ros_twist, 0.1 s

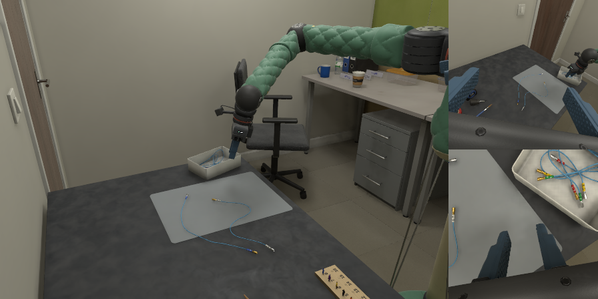R 545 -617 112, 20 -18 -96, -59 -81 3, 34. L 584 55 512, 48 -83 -29, -87 -49 -6, 110. Camera 1203 325 637, -50 -76 -41, -83 56 -2

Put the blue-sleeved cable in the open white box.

right_twist: {linear: {x: 0.099, y: 0.218, z: -0.016}, angular: {x: 0.00, y: 0.00, z: 0.00}}
right_gripper: {position: 0.034}
left_twist: {linear: {x: -0.006, y: 0.005, z: 0.002}, angular: {x: 0.00, y: 0.00, z: 0.00}}
left_gripper: {position: 0.110}
